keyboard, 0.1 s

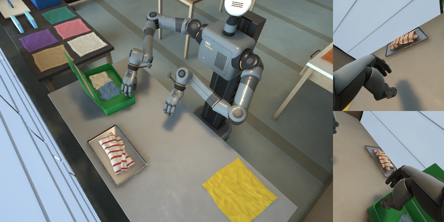R -188 961 876, -4 100 -8, -40 -9 -91, 43, tips 17 17 124, 26 77 125, 6 77 125, -15 77 121. L 47 967 748, -5 100 -7, 46 8 89, 44, tips 17 -17 123, 26 -77 124, 6 -77 124, -15 -77 121. Base. Camera 1106, 2 80 60, 100 -3 0

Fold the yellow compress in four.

R> d3 f1 s3 q1 L> a5 w10 q1
